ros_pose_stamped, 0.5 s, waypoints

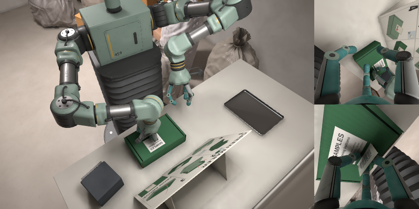R 440 -64 76, -23 -3 -97, -97 -12 23, 13, tips 0 -26 146, 7 3 145, -9 4 145. L 411 127 153, 42 -6 -91, 89 21 40, 56, tips 0 36 146, 31 -18 146, -32 -18 147. Base. Camera 960 -227 937, -58 24 -78, 44 89 -5
right_pose: {position: {x: 0.4403, y: -0.0645, z: 0.0760}, orientation: {x: 0.745, y: -0.657, z: -0.076, w: 0.087}}
right_gripper: {position: 0.0131}
right_thumb: {thumb_x: 0.0000, thumb_y: -0.0260, thumb_z: 0.1463}
right_index: {index_x: 0.0071, index_y: 0.0030, index_z: 0.1451}
right_middle: {middle_x: -0.0091, middle_y: 0.0039, middle_z: 0.1449}
left_pose: {position: {x: 0.4110, y: 0.1272, z: 0.1532}, orientation: {x: 0.617, y: 0.757, z: 0.110, w: 0.185}}
left_gripper: {position: 0.0559}
left_thumb: {thumb_x: 0.0000, thumb_y: 0.0357, thumb_z: 0.1462}
left_index: {index_x: 0.0310, index_y: -0.0177, index_z: 0.1464}
left_middle: {middle_x: -0.0315, middle_y: -0.0183, middle_z: 0.1469}
base: {forward: 0.0000, left: 0.0000, turn_left: 0.000}

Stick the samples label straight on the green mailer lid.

right_pose: {position: {x: 0.4389, y: -0.0651, z: 0.0730}, orientation: {x: 0.744, y: -0.657, z: -0.077, w: 0.090}}
right_gripper: {position: 0.0593}
right_thumb: {thumb_x: 0.0000, thumb_y: -0.0337, thumb_z: 0.1464}
right_index: {index_x: 0.0349, index_y: 0.0198, index_z: 0.1497}
right_middle: {middle_x: -0.0378, middle_y: 0.0217, middle_z: 0.1495}
left_pose: {position: {x: 0.4110, y: 0.1262, z: 0.1533}, orientation: {x: 0.617, y: 0.757, z: 0.111, w: 0.185}}
left_gripper: {position: 0.0560}
left_thumb: {thumb_x: 0.0000, thumb_y: 0.0355, thumb_z: 0.1461}
left_index: {index_x: 0.0310, index_y: -0.0182, index_z: 0.1465}
left_middle: {middle_x: -0.0313, middle_y: -0.0181, middle_z: 0.1468}
